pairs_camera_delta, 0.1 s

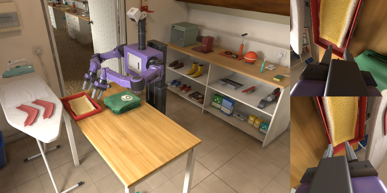R -487 -65 1824, -40 90 17, -69 -17 -70, 40. L -382 5 1703, -40 90 17, 69 17 70, 40. Base. Camera 1763, 0 -86 -50

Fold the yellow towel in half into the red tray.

R: position x=+8 y=-27 z=-10 rotation rx=+2.3 ry=+1.5 rz=-2.6 | L: position x=+8 y=-27 z=-9 rotation rx=+2.4 ry=+1.5 rz=-2.5 | base forward=+0 left=+0 turn_left=+0.0
